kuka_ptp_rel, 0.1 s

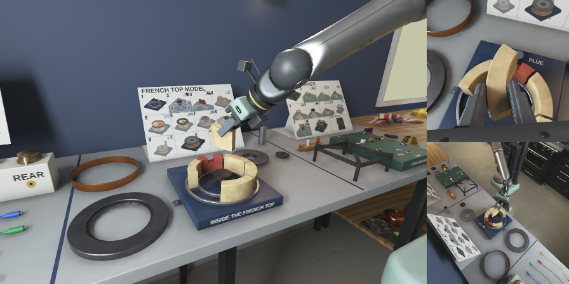R joints 2 22 63 112 103 -40 85, 466 393 1059, 65 27 -71, 39 -92 1, 27. Torso joints 474. Base. Camera -44 668 1236, 85 -39 -34, -42 -91 1

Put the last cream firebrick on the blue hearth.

PTP_REL {A1 -0.29, A2 0.53, A3 1.30, A4 -0.59, A5 0.80, A6 1.11, A7 -2.97}
GRIP(13.1)
